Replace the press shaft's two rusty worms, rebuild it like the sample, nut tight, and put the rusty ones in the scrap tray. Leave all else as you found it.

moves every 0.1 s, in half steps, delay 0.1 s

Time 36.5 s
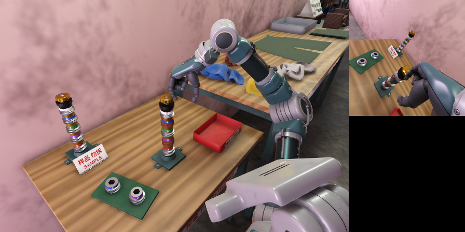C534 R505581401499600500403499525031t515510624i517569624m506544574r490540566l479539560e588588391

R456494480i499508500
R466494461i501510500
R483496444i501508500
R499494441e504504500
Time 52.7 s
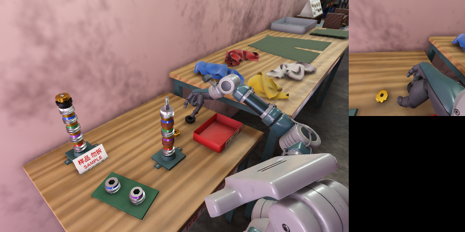C534 R513625450448582477459499591040t516509624i515584625m506544574r490540565l479539558e606620390

R489430408
R489430408
R488430406
R488430406
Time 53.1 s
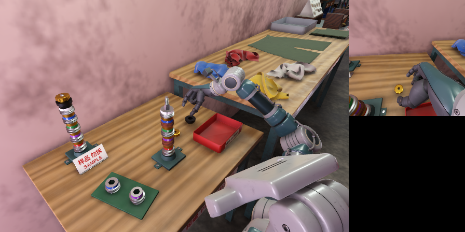C534 R511611432447582477460500591040t516509624i515584625m506543574r490540566l478539560e607620389

R487430407
R483434410e488468507
R465450417
R446472429
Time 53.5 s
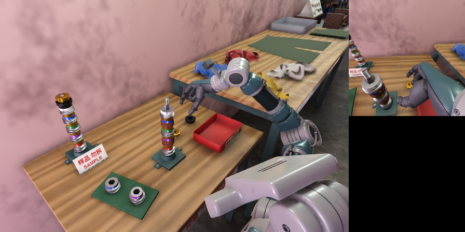C534 R508598414448582477459499591040t516509624i515584625m506543574r490540566l478539560e605614390

R434488444501500502500
R438500459
R452504475
R471502485
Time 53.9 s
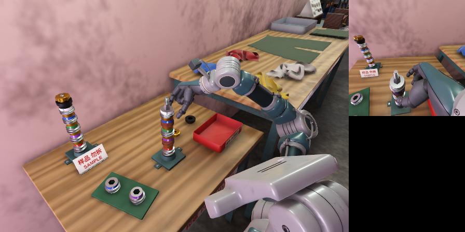C534 R496595403448582477460499591040t515509624i515584625m506543574r490540566l478539560e599605392

R486500490
R493500494
hold
hold
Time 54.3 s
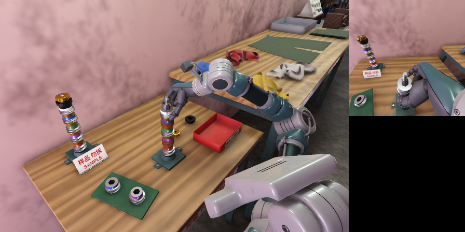C534 R492595401447582477459500591040t515509624i515584625m506543574r490540566l478539560e597602392

hold
Rt500505500i500495500
hold
Ri499495500
Rt499504500i499495500
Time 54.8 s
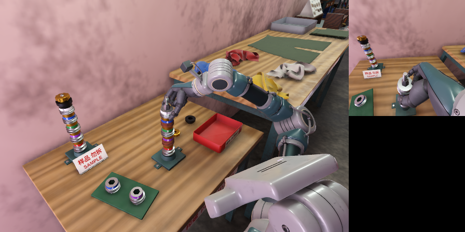C534 R492595401447582477459500591034t516512624i515580625m506543574r490540566l478539560e597602392

Ri500495500
Rt499503500i500495500
Rt500504500i501500500
Rt501500500i500501500
Rt501509499i501491499m500500499r500500499l501500499
Rt501518497i502480496m500500497r500500497l501500497
Rt502526494i503473493
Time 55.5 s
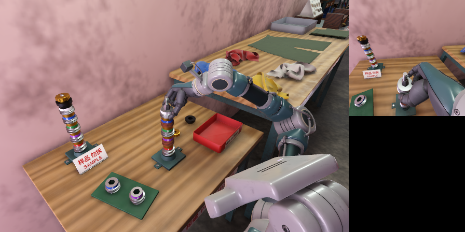C534 R492595401447582477459500591028t515517624i515576625m506544573r490540566l479539559e597602392

Rm500500497r500500497
R501482497t502526494i503473493m500500497r500500497l501501497
R501454497m500500497
R501420497m500500497r500500497
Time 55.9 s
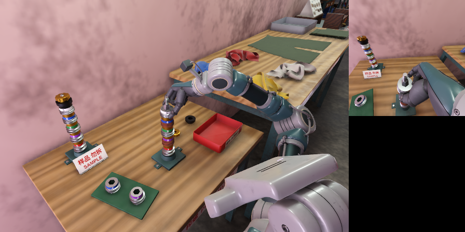C534 R492594401447582477459500591027t515517624i515575625m506544569r490540562l479539556e597602392

R501398497m500500497r500500497l500500498
R499390503e465440492
R493394511i504474493m500500497r500501497l500500498e460442491
R481432535
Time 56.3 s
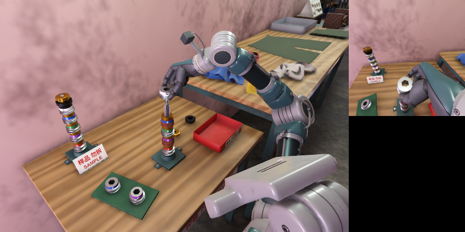C534 R492575401448582477459500591027t514517624i514574625m506544566r490540559l479540553e592591391

R466488564
R459544584m500501498r499501499l500501499
R459574584
R465586571
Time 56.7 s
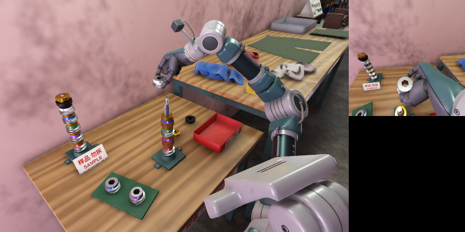C534 R485574415448582476459500591027t514517624i516575625m506544563r490541557l479540552e585586391

R469594559r500501499l500501499
R474602550
R479608542502500499500e508552516
R484612536
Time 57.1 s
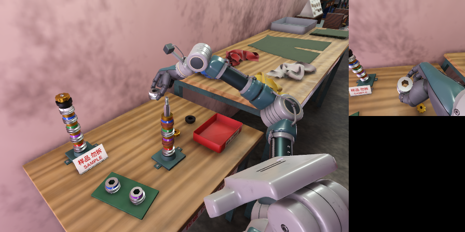C534 R479594427447582476459500591027t514517624i516575625m506545563r490542556l478542551e585593394

R482612532
R482610532
R483610534
R485610533e498518505
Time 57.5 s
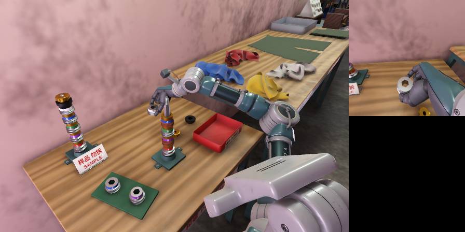C534 R475617435448582477459500591027t514517624i516575625m506545563r490542556l478542551e586601396

R486608531e494504502
R489600521t504526494r500501500e493502503
R494590513e494504502
R499574503e497508503
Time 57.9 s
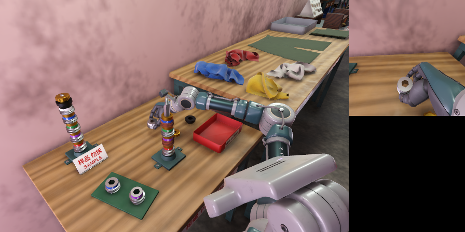C534 R472638441447582476459500591027t514517624i516575625m506545563r490542556l478542551e585603397

R502550499
R501526497502498499500
R501510497
hold
